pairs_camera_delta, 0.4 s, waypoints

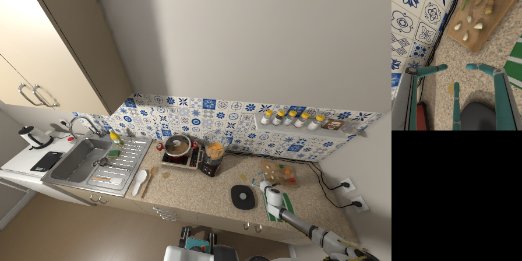R 514 392 1074, 13 -2 99, -13 99 4, 56, tips 0 -34 199, 30 17 199, -30 17 199. Base. Camera 2033, 0 -68 -73

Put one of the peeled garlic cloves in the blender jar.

position x=+1 y=+0 z=-1 grip=-1 thumb thumb_x=+0 thumb_y=+0 thumb_z=+0 index index_x=+0 index_y=+0 index_z=+0 middle middle_x=+0 middle_y=+0 middle_z=+0 | base forward=+1 left=-95 turn_left=-0.5
